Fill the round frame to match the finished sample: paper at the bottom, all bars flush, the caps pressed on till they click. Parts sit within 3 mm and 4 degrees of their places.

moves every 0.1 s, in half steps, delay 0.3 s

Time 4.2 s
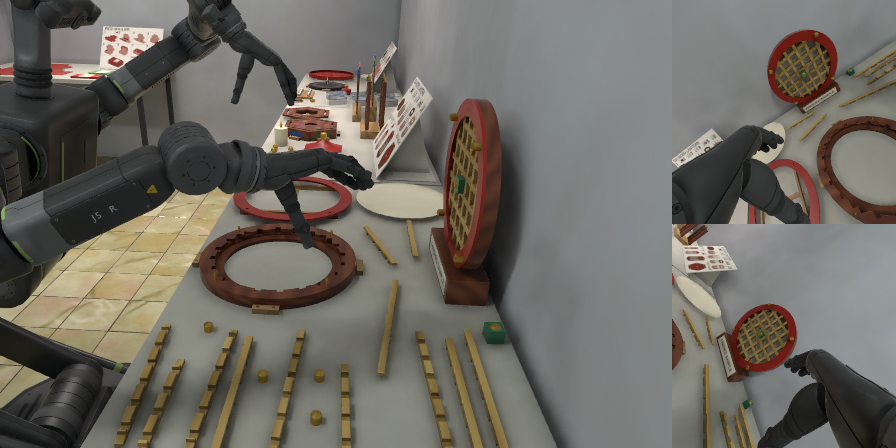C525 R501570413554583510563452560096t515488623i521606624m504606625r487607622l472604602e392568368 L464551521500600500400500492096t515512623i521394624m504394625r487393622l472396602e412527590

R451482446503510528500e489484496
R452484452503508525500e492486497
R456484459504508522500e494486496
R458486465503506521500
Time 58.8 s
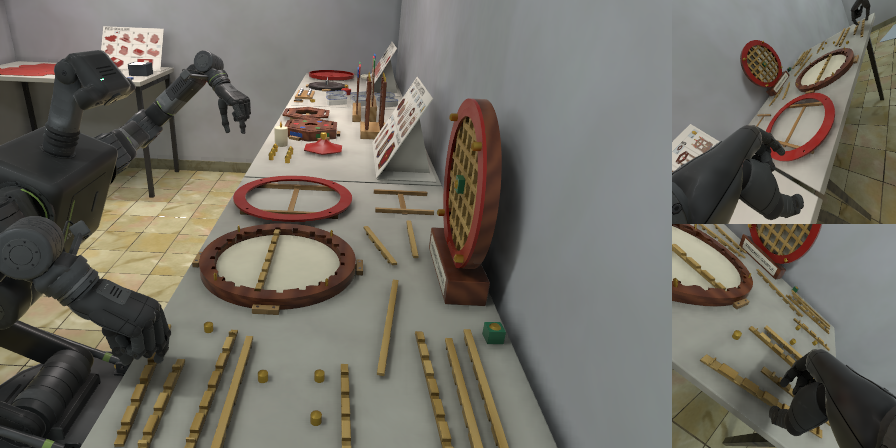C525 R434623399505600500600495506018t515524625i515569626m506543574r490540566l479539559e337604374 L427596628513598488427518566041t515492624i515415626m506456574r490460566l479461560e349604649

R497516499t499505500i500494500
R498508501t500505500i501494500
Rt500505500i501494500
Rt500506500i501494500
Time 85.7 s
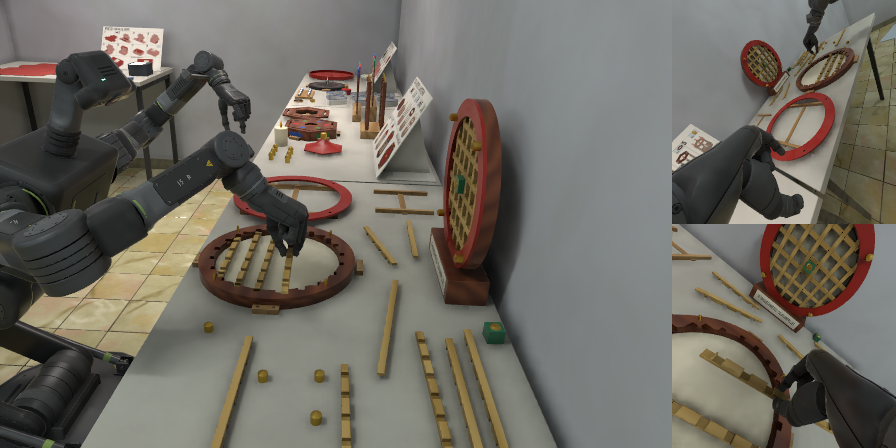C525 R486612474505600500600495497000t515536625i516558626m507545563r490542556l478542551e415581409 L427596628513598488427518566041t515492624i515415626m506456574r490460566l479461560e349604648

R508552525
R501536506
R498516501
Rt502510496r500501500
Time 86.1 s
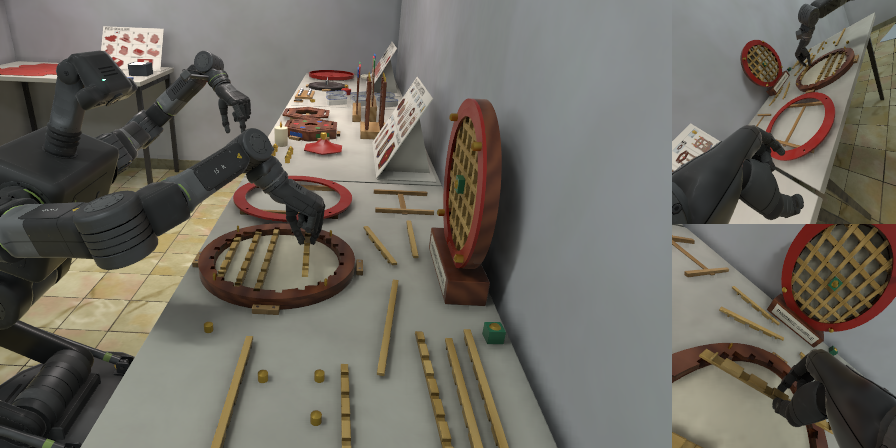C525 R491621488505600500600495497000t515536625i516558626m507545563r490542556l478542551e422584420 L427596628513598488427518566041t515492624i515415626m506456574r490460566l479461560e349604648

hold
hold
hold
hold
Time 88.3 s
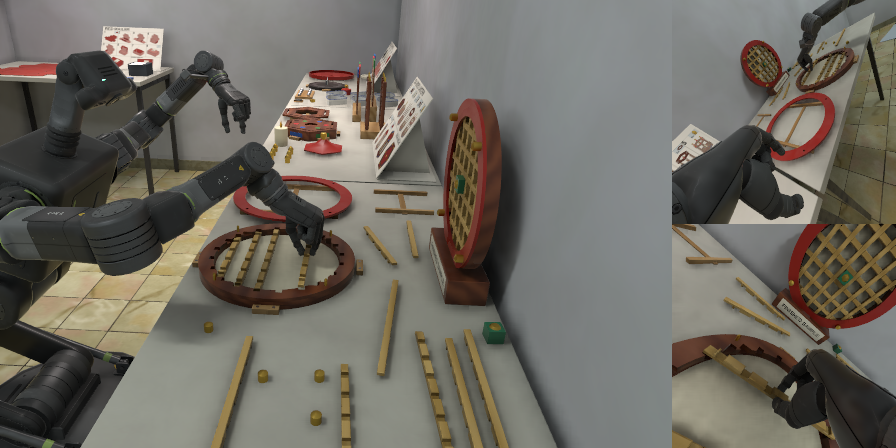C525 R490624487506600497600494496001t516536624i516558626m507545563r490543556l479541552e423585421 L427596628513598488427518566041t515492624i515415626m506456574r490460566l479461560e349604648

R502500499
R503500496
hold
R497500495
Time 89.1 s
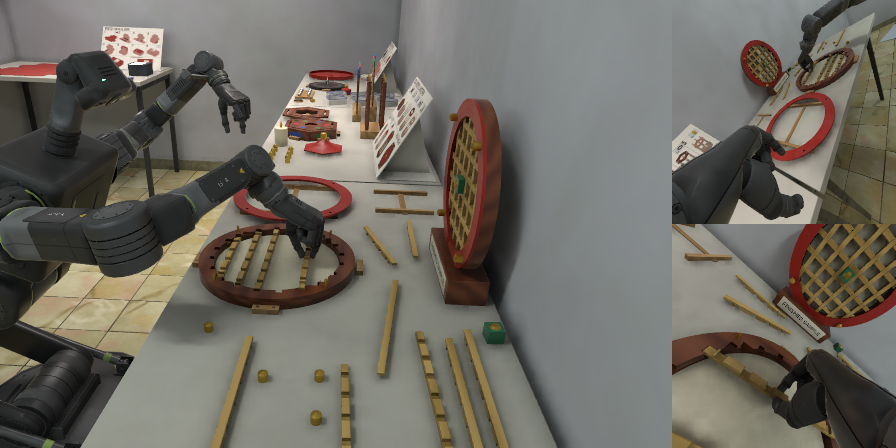C525 R490625487506600497600494496001t516536624i517558626m507545563r490543556l479541552e423586420 L427596628513598488427518566041t515492624i515415626m506456574r490460566l479461560e349604648

R499508498
R499510498
R497508499e501498502
hold
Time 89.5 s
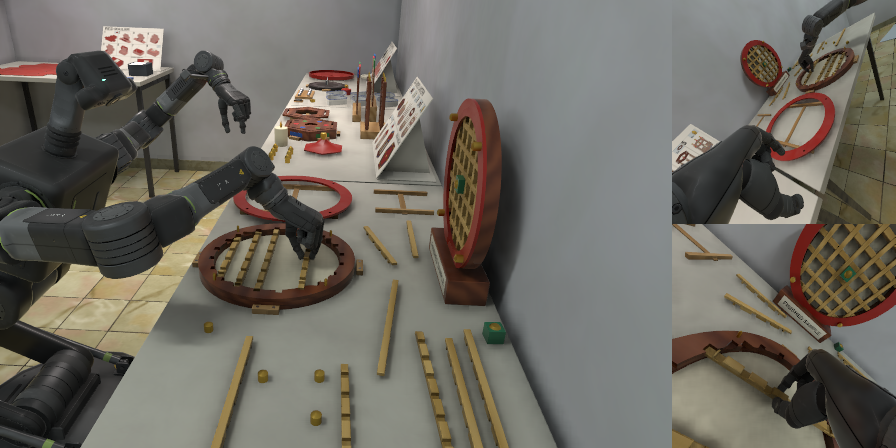C525 R490626487506600497600494496001t516536624i517558626m507545563r490543556l479541552e423586420 L427596628513598488427518566041t515492624i515415626m506456574r490460566l479461560e349604648

hold
hold
Rt501505499i501495499
Rt501500500i500499500
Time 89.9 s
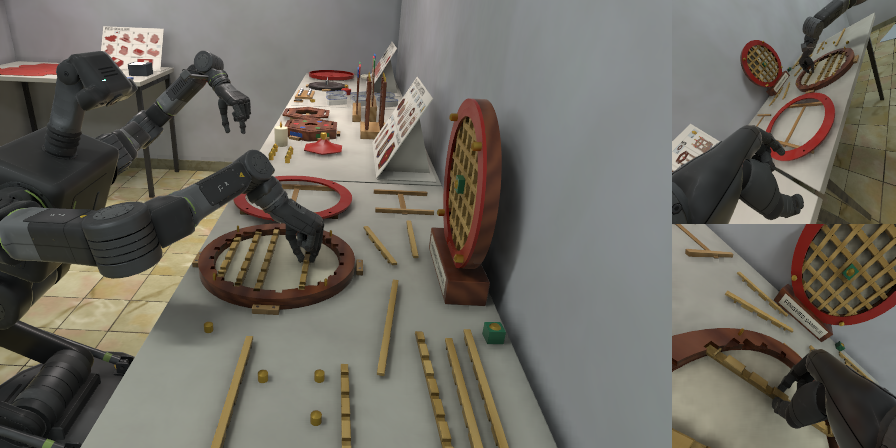C525 R490628487506600497600494496001t516536624i516558626m507545563r490543556l479541552e423586420 L427596628513598488427518566041t515492624i515415626m506456574r490460566l479461560e349604648

Rt500499500i500501500
Rt500498500i500501500
Rt500498500i500502500
R499498498t500497500i499503500
Rt500492500i499509499m500500503r500499502l500499502
Rt499492500i499509499m500500505r501497504l500499503
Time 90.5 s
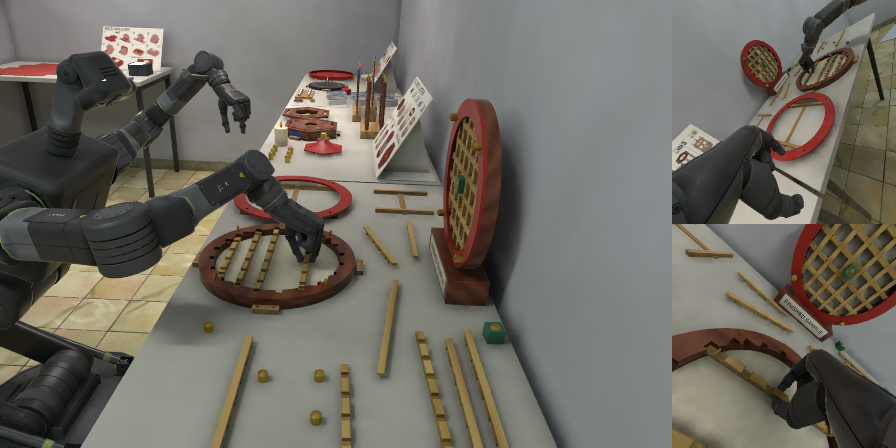C525 R490628487506600497600494496004t516533624i517560626m507545563r490543556l479541552e423586420 L427596628513598488427518566041t515492624i515415626m506456574r490460566l479461560e349604648

Rm500497506r500498506
Rm499499506r500499503
Rm499500506r500500502l500500502
Rm500500502r500500502
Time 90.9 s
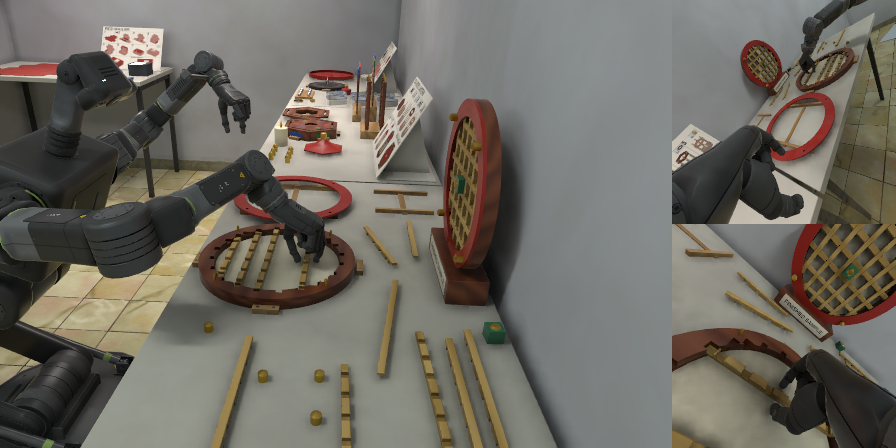C525 R490628487506600497600494496016t515525624i515569625m507544568r490540560l478539555e423586420 L427596628513598488427518566041t515492624i515415626m506456574r490460566l479461560e349604648

Ri500499500m500500502
Rm500500502r500500502l501500502
Rr500500502
R497494499r500500502
R497480499r500500502l500500502
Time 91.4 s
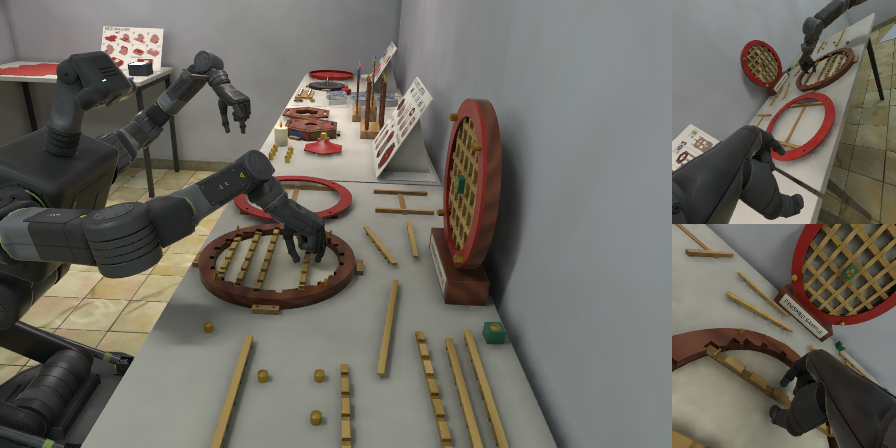C525 R490628487506600497600494496017t515525624i516569625m506543574r490540564l479539558e423586420 L427596628513598488427518566041t515492624i515415626m506456574r490460566l479461560e349604648

R499456498
R502432481
R506418453500498500500
R512428416
R517458389503498501500e462494441
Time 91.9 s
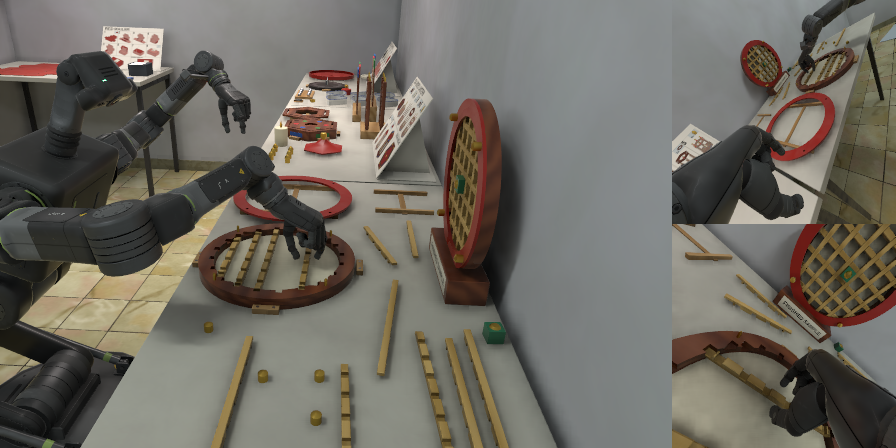C525 R490623487506600497600494496017t515525624i516569625m506543574r490540566l479539560e422583420 L427596628513598488427518566041t515492624i515415626m506456574r490460566l479461560e349604648

R521482374503498501500e459506435
R522494369e458512438
R523494370502498499500
R522494373502498499500
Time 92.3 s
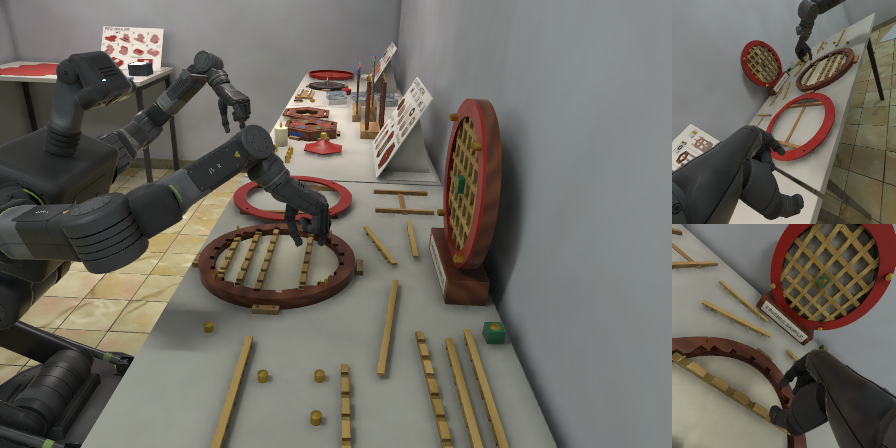C525 R493612471505600497600495497017t515525624i516569625m506543574r490540566l479539560e416581410 L427596628513598488427518566041t515492624i515415626m506456574r490460566l479461560e349604648

R521494370502498499500
R521494370500496500500
R521494370e476508474
R521494371502498499500e482504482
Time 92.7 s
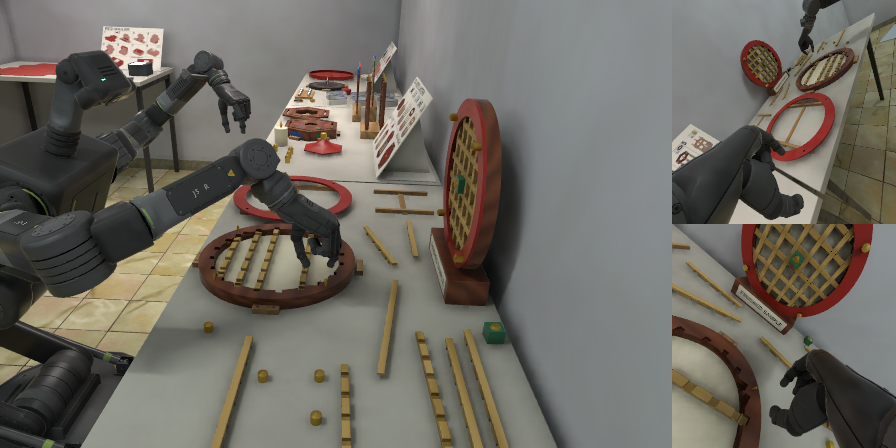C525 R498611447505600499600495499017t515525624i516569625m506543574r490540566l479539560e409585400 L427596628513598488427518566041t515492624i515415626m506456574r490460566l479461560e349604648

R520492381
R515494403502498499500
R510496430
R507498459
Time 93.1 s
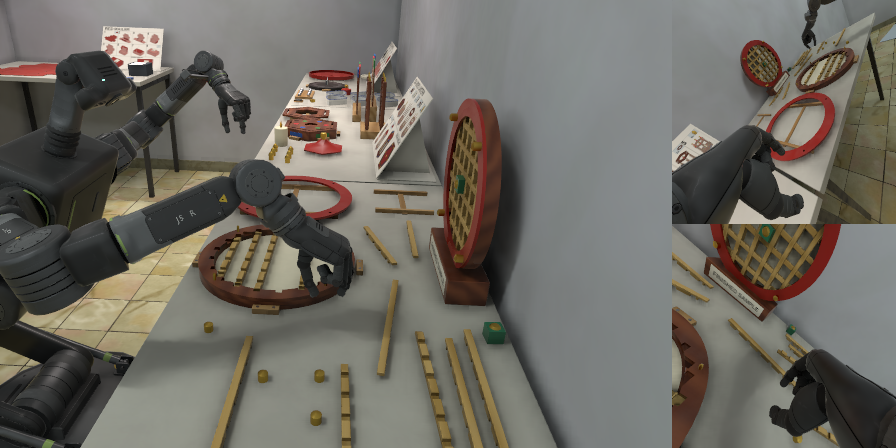C525 R503610423505600500600495501017t515525624i516569625m506543574r490540566l479539560e405586396 L427596628513598488427518566041t515492624i515415626m506456574r490460566l479461560e348604648

R502498481
R499498494
hold
hold
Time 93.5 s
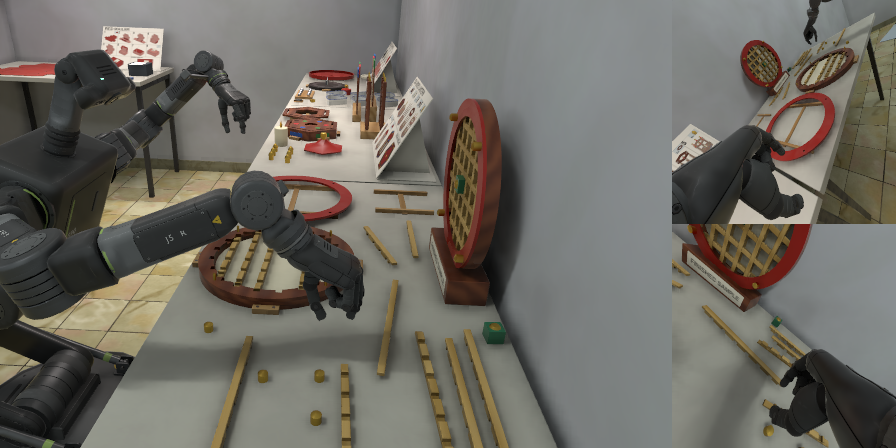C525 R505610410505600500600495502017t515525624i516569625m506543574r490540566l479539560e405587396 L427596628513598488427518566041t515492624i515415626m506456574r490460566l479461560e348604648

hold
B503499500
B513496500
B527491500
B540486500
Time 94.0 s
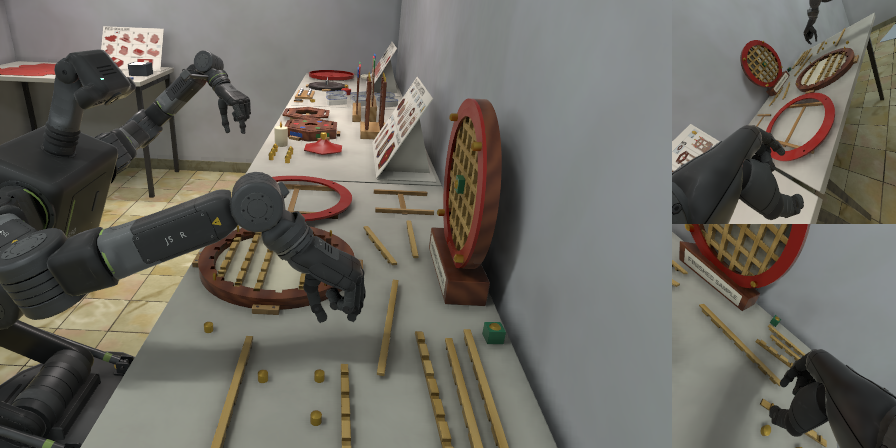C525 R505610410505600500600495501017t515525624i516569625m506543574r490540566l479539560e406587396 L427596628513598488427518566041t515492624i515415626m506456574r490460566l479461560e349604648

B549483500
B554482500
B554482500
B549484500
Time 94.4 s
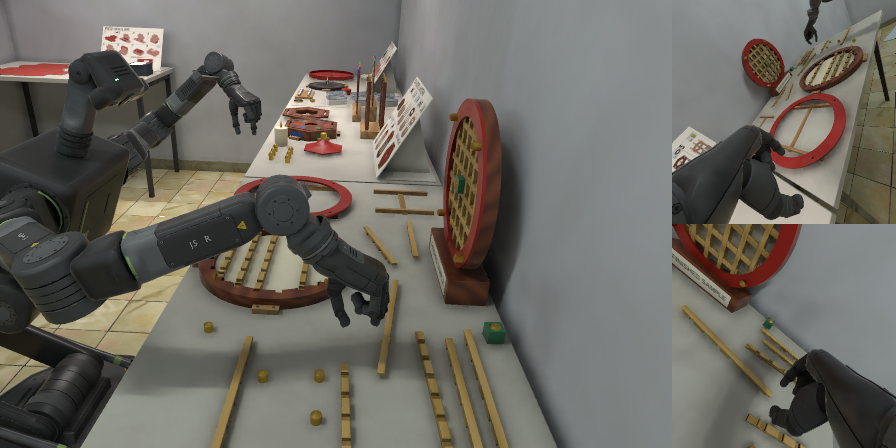C525 R520610405505600500600495501017t515525624i516569625m506543574r490540566l479539560e420587391 L442596622513598488427518566041t515492624i515415626m506456574r490460566l479461560e363604643

B539487500
B527491500
B512496500
hold
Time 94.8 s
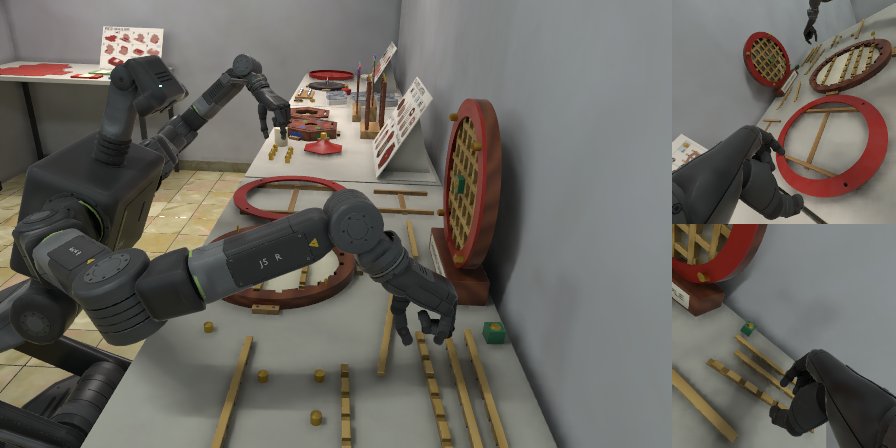C525 R541610397505600500600495501017t515525624i516569625m506543574r490540566l479539560e440587383 L462596615513598488427517566041t515492624i515415626m506456574r490460566l479461560e383604636

hold
hold
hold
hold
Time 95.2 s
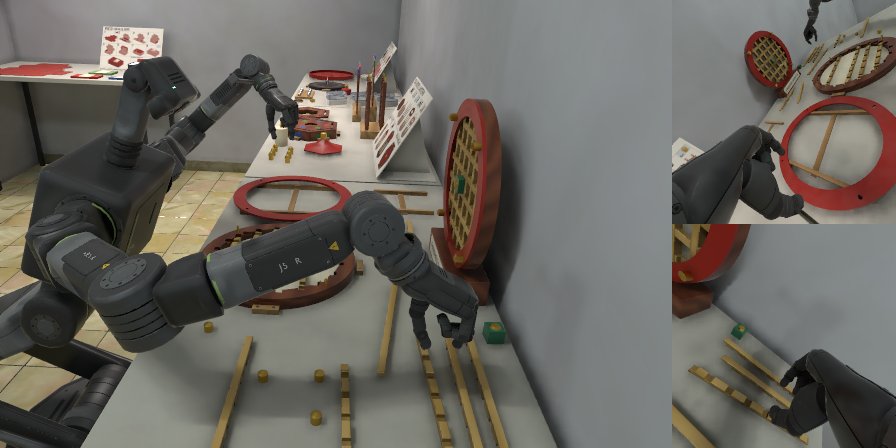C525 R542609396506600500600494501017t515525624i516569625m506543574r490540566l479539560e442587382 L464595614513598488427518566041t515492624i515415626m506456574r490460566l479461560e386604635

hold
hold
hold
hold
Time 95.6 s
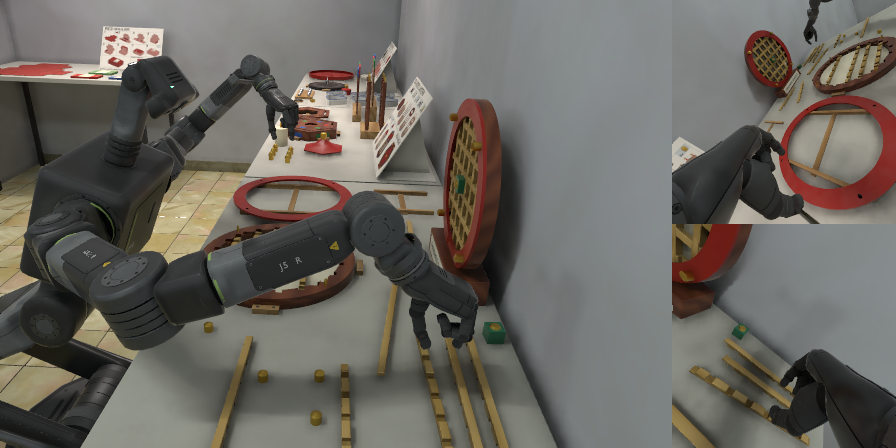C525 R543610396505600500600495501017t515525624i516569625m506543574r490540566l479539560e443587382 L465596614513598488427518566041t515492624i515415626m506456574r490460566l479461560e386604635

hold
R497522499
R496544497
R495564498
R496560497
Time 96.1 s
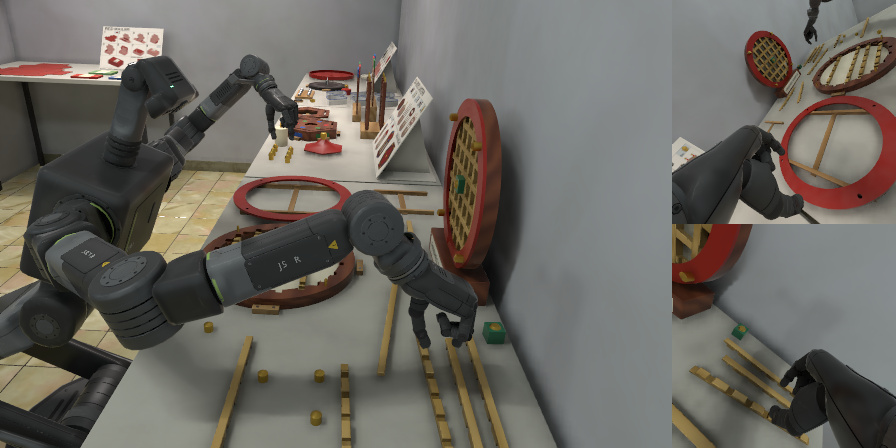C525 R543610396505600500600495501017t515525624i516569625m506543574r490540566l479539560e443588382 L465596614513598488427518566041t515492624i515415626m506456574r490460566l479461560e386604635

R496542497500502500500
R496522497
R498508501
hold
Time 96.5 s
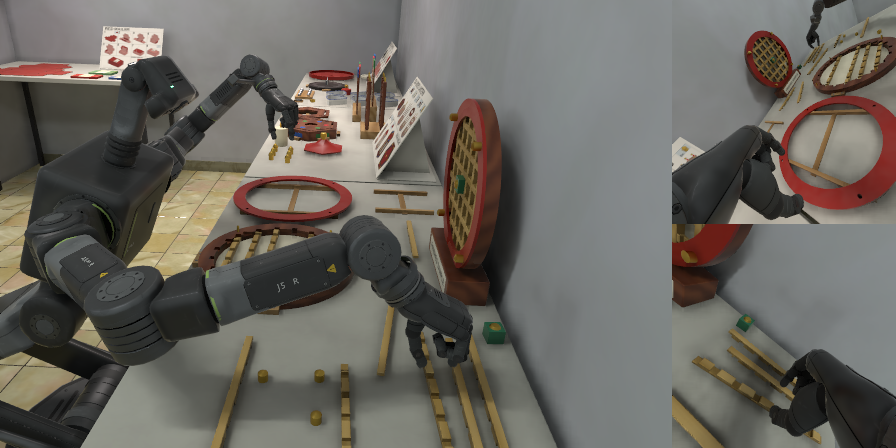C525 R543621396505600500600495501017t515525624i516569625m506543574r490540566l479539560e441593379 L465596614513598488427518566041t515492624i515415626m506456574r490460566l479461560e386604635

hold
R497498499
hold
hold
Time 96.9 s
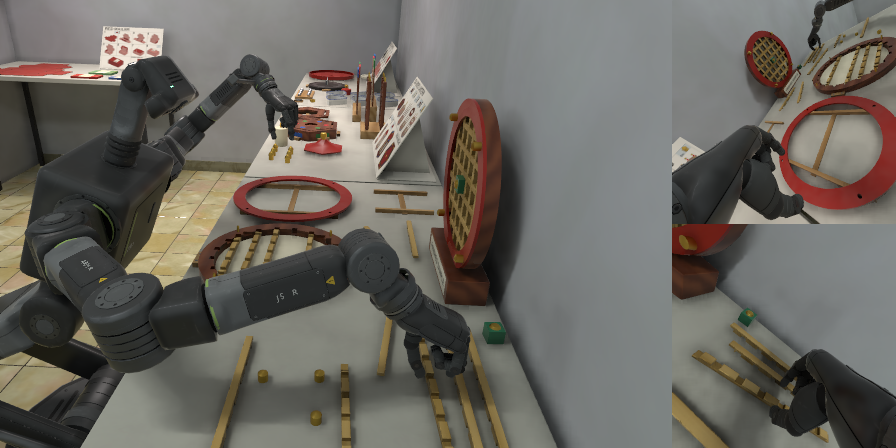C525 R542623396505600500600495501017t515525624i516569625m506543574r490540566l479539560e441593379 L465596614513598488427518566041t515492624i515415626m506456574r490460566l479461560e386604635

R497514499t500505500i500495500
R497528499
R497534499i500495500
R497526499t500504500i500495500
R499516498t500504500i500495500
R497510499i500494500
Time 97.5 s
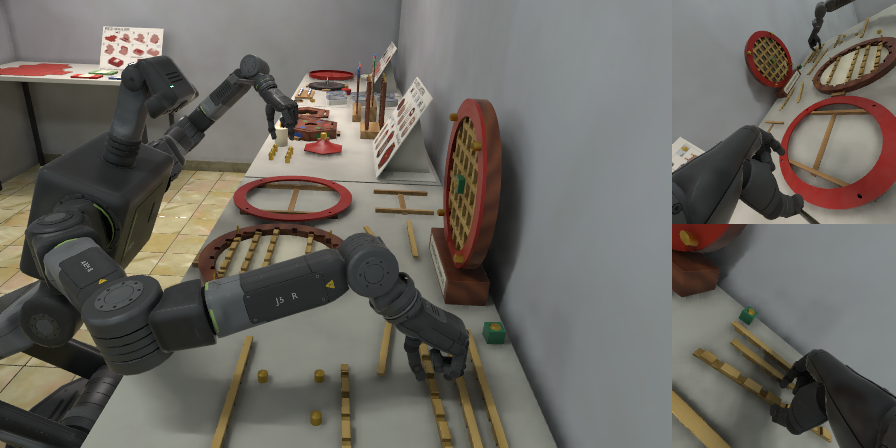C525 R542627396505600500600495501011t515529624i516565626m506543574r490540566l479539560e440595379 L465596614513598488427518566041t515492624i515415626m506456574r490460566l479461560e386604635

Rt499504500i500494500
Rt500504500i501494500
Rt500504500
Rt500503499i501495498r500500499
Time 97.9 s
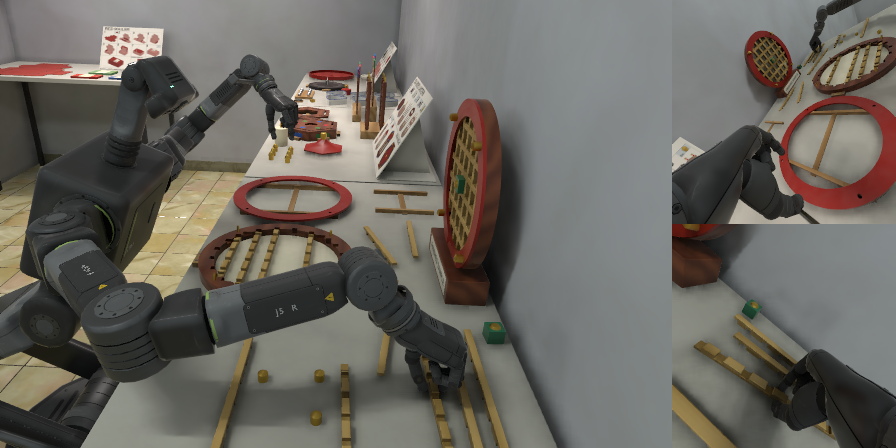C525 R542630396505600500600495501004t515533624i516559626m506543574r490540566l479539560e440597378 L465596614513598488427518566041t515492624i515415626m506456574r490460566l479461560e386604635

Rt500507497i501491496m500500497r500500497l500500498
Rt501510497i502489496l501500497
Rt501510497i501491497m500500497r500500497
R499484498i501491497m500500497r500500497l501501497
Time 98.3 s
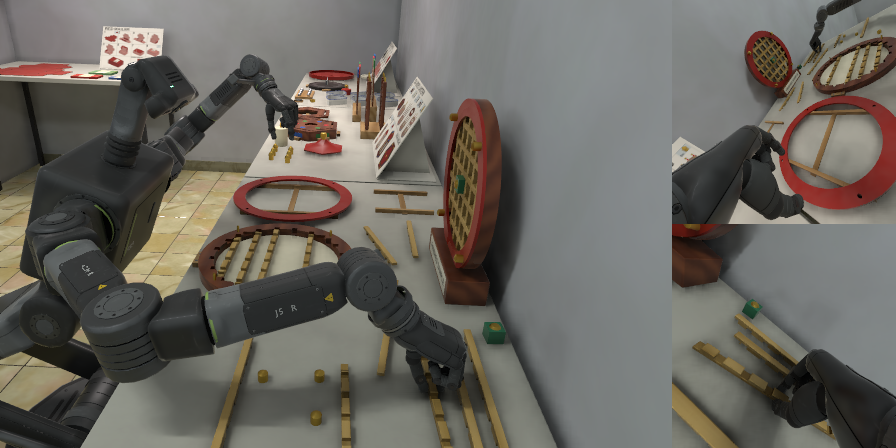C525 R542630396505600500600495501002t515533624i516556626m506543574r490540565l478539559e440597378 L465596614513598488427518566041t515492624i515415626m506456574r490460566l479461560e386604635

R499460498t501510497m500500497r500500497e505480506
R495430507t501511497m500500497r500500497l500500498e504466507
R484406521m500500497r500500497l500500498
R467414547
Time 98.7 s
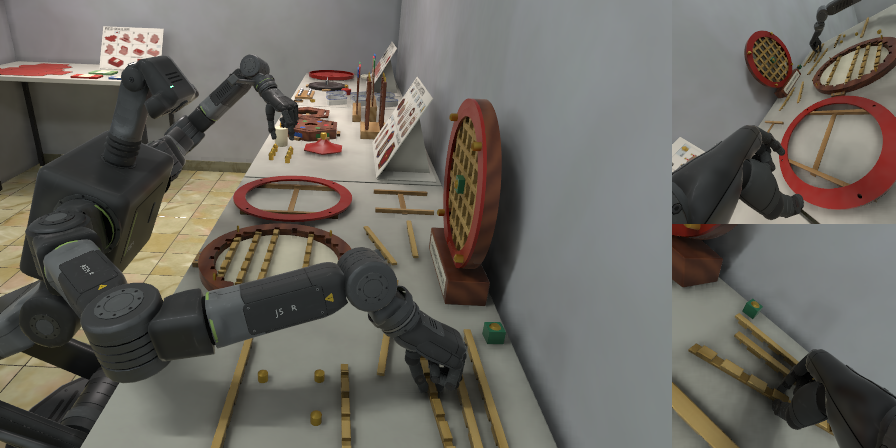C525 R542629396505600500600495501001t515534624i516556625m506543570r490540562l479540556e440595379 L465596614513598488427518566041t515492624i515415626m506456574r490460566l479461560e386604635

R451440573m500500497r500501497l500501498
R436476592
R430492599500502500500t502510497m500500497l500501498
R430496603e488490493
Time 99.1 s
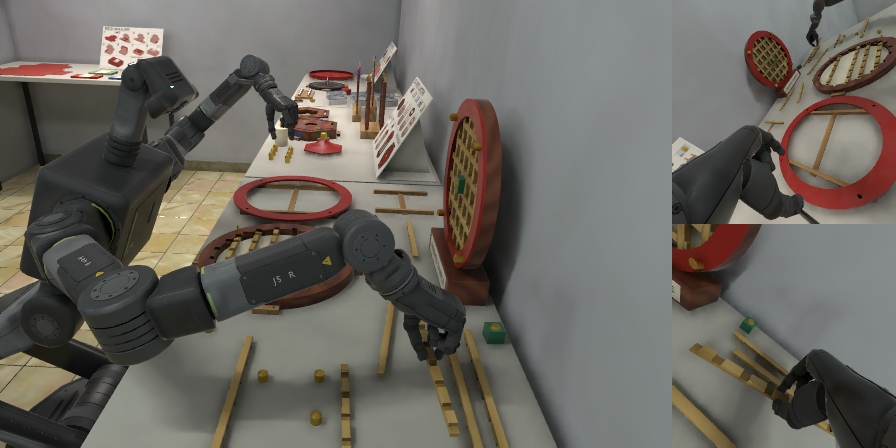C525 R539614402505600500600495501001t515534624i516556625m506544567r490540559l479540554e439589379 L465596614513598488427518566041t515492624i515415626m506456574r490460566l479461560e386604635

R430498603m500501498r499501499e496484500
R430498603501502502500
R430498603
R431498605r500502499
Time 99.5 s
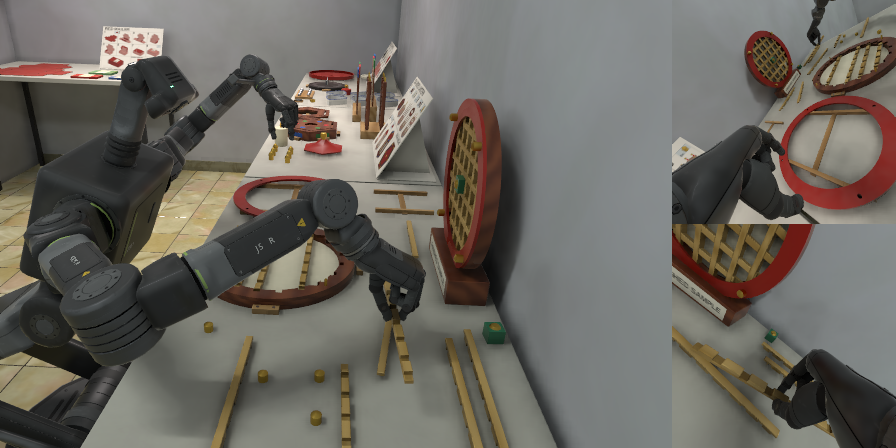C525 R524612423506600499600494499001t516534624i516556625m506544564r490541557l478541551e436587377 L465596614513598488427518566041t515492624i515415626m506456574r490460566l479461560e386604635

R430498603
R430498603501502502500e530478530
R430498602e536470540
R431498601
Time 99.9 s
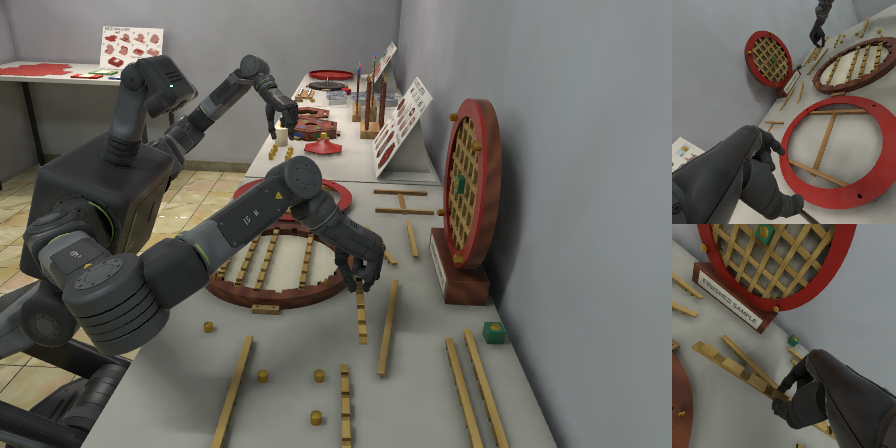C525 R512612440506600499600494498002t516534624i516556625m506545563r490543556l478541551e439585380 L465596614513598488427518566041t515492624i515415626m506456574r490460566l479461560e386604635

R431498601
R430498603500502500500
R430498603
R431506601e548468583
